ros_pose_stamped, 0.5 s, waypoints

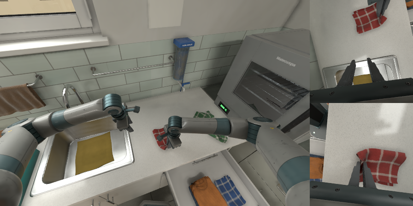R 495 -67 925, 7 3 -100, 91 41 8, 10. L 529 169 1071, 25 -9 -97, -94 -27 -21, 40. Base. Head 3 45. Camera 137 5 1668, 70 4 -71, 5 -100 0
right_pose: {position: {x: 0.4948, y: -0.0671, z: 0.9247}, orientation: {x: 0.543, y: 0.839, z: 0.033, w: 0.020}}
right_gripper: {position: 0.0097}
left_pose: {position: {x: 0.5286, y: 0.1692, z: 1.0713}, orientation: {x: -0.787, y: 0.603, z: -0.126, w: 0.039}}
left_gripper: {position: 0.0404}
base: {forward: 0.0000, left: 0.0000, turn_left: 0.000}
head: {pan: 0.054, tilt: 0.784}

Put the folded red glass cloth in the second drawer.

right_pose: {position: {x: 0.4986, y: -0.0651, z: 0.9229}, orientation: {x: 0.543, y: 0.839, z: 0.033, w: 0.019}}
right_gripper: {position: 0.0052}
left_pose: {position: {x: 0.5288, y: 0.1693, z: 1.0712}, orientation: {x: -0.787, y: 0.602, z: -0.126, w: 0.039}}
base: {forward: 0.0000, left: -0.0001, turn_left: 0.000}
